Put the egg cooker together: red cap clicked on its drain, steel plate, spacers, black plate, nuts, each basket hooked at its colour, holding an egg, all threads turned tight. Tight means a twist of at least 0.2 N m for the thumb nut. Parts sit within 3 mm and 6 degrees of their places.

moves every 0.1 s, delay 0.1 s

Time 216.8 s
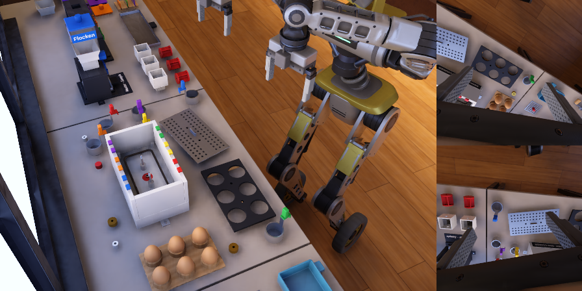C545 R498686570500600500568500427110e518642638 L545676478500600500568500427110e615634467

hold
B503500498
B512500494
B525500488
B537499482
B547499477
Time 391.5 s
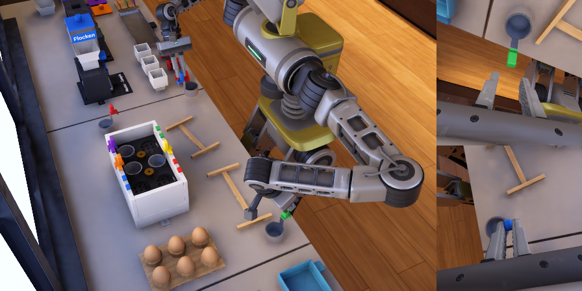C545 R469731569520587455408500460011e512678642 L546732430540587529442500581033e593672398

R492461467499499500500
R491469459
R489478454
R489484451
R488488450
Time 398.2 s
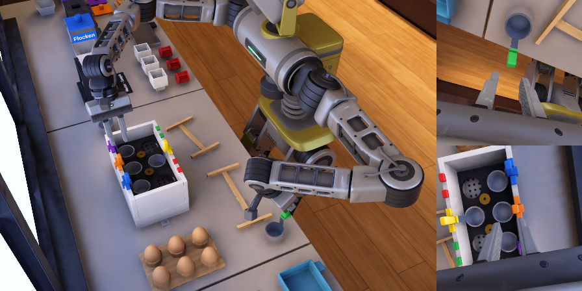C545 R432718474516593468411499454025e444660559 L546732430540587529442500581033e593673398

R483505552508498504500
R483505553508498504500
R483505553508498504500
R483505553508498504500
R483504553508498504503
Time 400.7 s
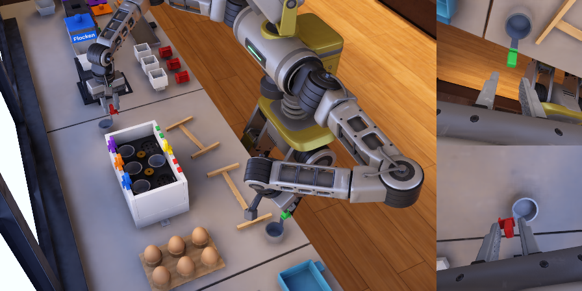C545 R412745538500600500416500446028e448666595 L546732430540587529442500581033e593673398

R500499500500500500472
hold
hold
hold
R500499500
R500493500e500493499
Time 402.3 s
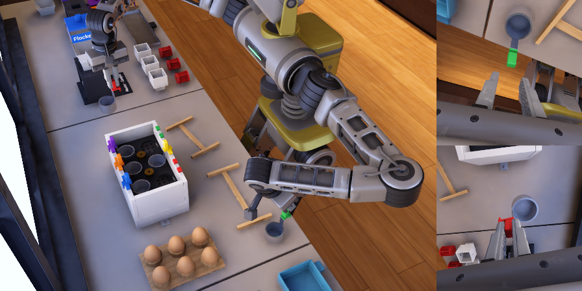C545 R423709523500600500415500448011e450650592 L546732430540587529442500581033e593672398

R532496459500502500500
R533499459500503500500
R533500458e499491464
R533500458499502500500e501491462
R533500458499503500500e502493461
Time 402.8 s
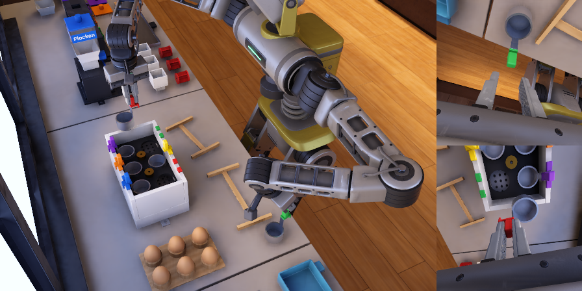C545 R440707500500600500412500452011e448645574 L546732430540587529442500581033e593673398

R532500458
R532500458500502500500
R533500459500503500500
R533500459
R531500460499502500500
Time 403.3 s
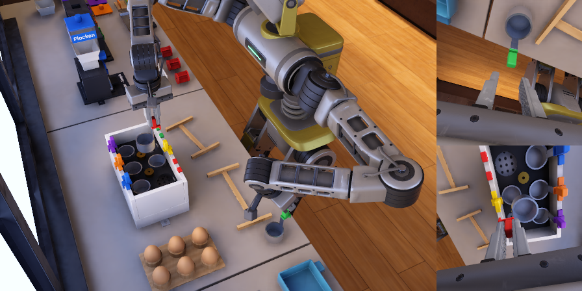C545 R458707477500600500410500456011e451642551 L546732430540587529442500581033e593673398

R529501463499502500500
R523505471500502500500
R516511479e511504477
R508521489e505507487
R503528496
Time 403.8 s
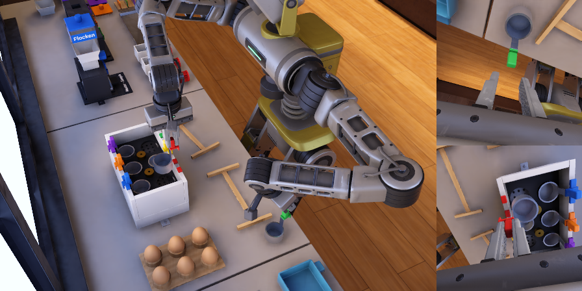C545 R471711461500600500409500459011e458644532 L546732430540587529442500581033e593673398

R500524500
R500515500
R500506500
hold
hold
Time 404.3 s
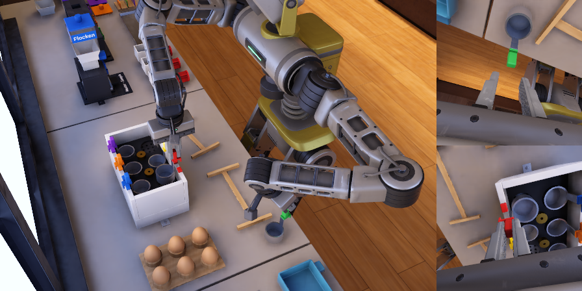C545 R471720461500600500409500459011e457648530 L546732430540587529442500581033e593673398

R499501500
R499503500
R500506501
R500508500
R500509500
R500510500
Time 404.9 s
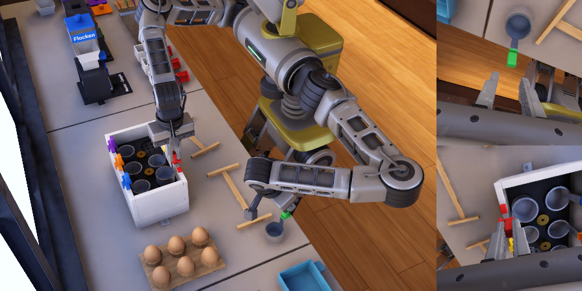C545 R471723461500600500409500459011e457650530 L546732430540587529442500581033e593673398

R500510500
R500509500
R500507500
R500505500
R500503500
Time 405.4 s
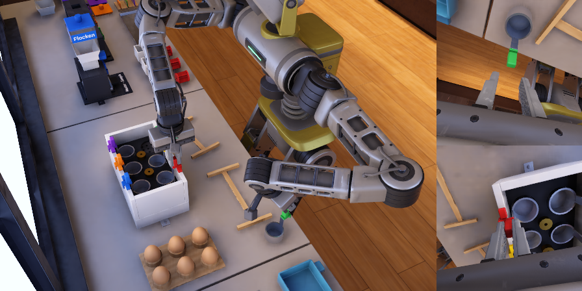C545 R471728461500600500409500459011e457652529 L546732430540587529442500581033e593673398

hold
hold
R500501500500501500511 L501506500
L501514501
R500500500 L501521501
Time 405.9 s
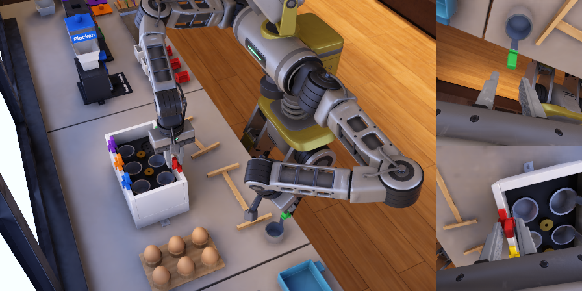C545 R471728461500600500409500459022e457653529 L546734430540587529442500581033e593673398

L500525500
L500520500
R500498500 L500512500
R500492500 L500506500
R500484500 L500502500500500500467
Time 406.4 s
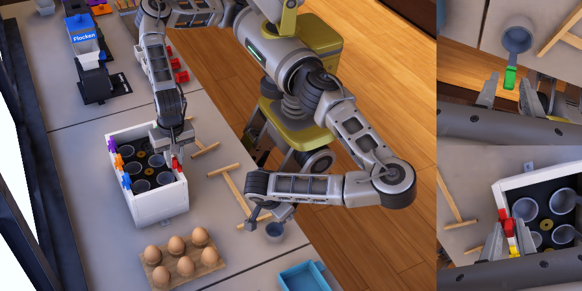C545 R471728461500600500409500459022e457652529 L546744431540587529442500581033e590672397

R499476501 L500500500
R499474505
R497481516
R493491529
R489496541
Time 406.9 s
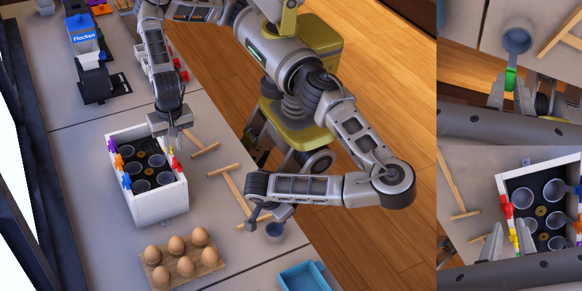C545 R470717466500600500409500459022e456647533 L546744431541587529442500581015e589672396

R488498549e486489547 L500499500
R487499553 L500492500
R488499553 L499484501
R487499554 L493472504
R487498553 L487463509
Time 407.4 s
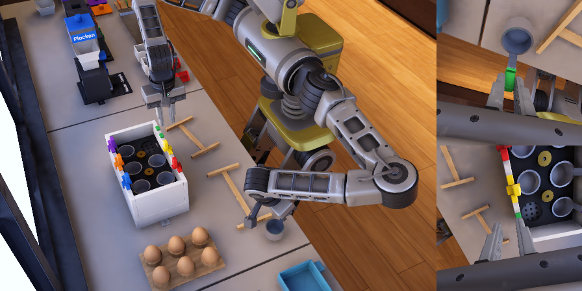C545 R463716493500600499409500459022e449642559 L546739431540587529442500581015e591672397

R487498553e503500555 L477465516500502500500
R487499553 L468472523
R487499552500499500500 L463477526500502500500
R487498553 L461480527500502500500
R487498553 L461481528501502500500e441480500
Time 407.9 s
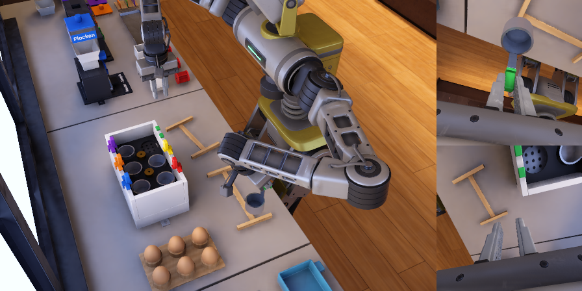C545 R456715522500600499409499459022e451645590 L530723442541587527445500583015e573666393

R487499553 L461481528501502500500e444479505
R487498553 L460481527500502500500
R487498553 L460481527500502500500
R487498553 L461481528500503501500
R487499552 L462482528500503501500
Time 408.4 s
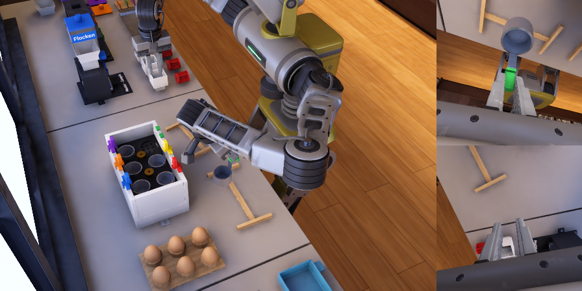C545 R450714551500600499409499459022e466656619 L509712457543587526448501586015e542656396

R489499546 L461481527500502500500
R490499538 L461481527501502500500
R492498526 L461481527501502500500e463488529
R496499516 L461482527500502500500
R498500507 L461481527500502501500
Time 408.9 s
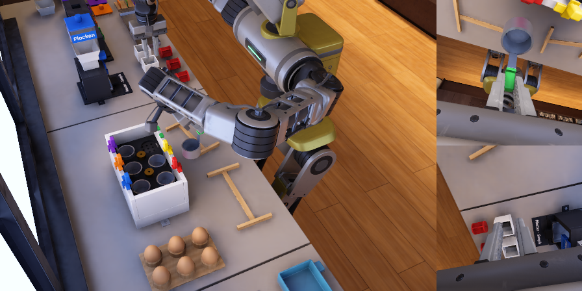C545 R445713572500600499409499459022e482669633 L487702472544586524452500588015e519650410

R499500502 L461481527500503501500
L461481527
L461482528500502500500
L463487526500502500500
L466496523500502501500
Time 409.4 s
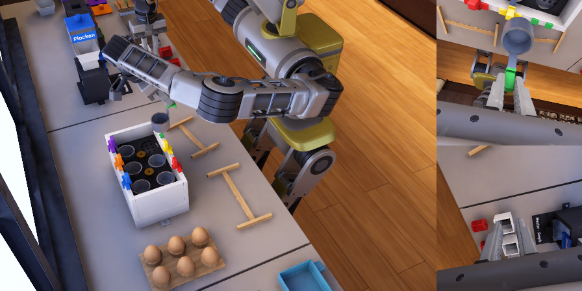C545 R445713573500600500409499459022e483670633 L466692488546586522457500590015e501647432

L473511517500502501500
L482527512
L490541505
L496547501
L499543500
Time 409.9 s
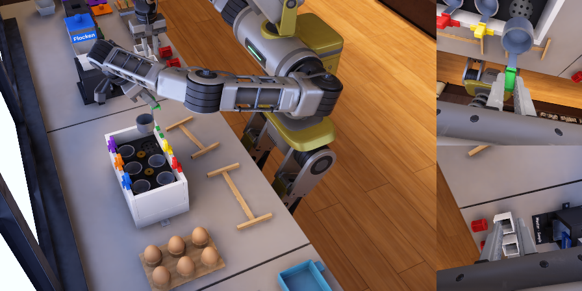C545 R445713573500600500409499459022e483670633 L455704495546587521459500591015e493654448

L500536499
L500524499
L500515499
hold
hold
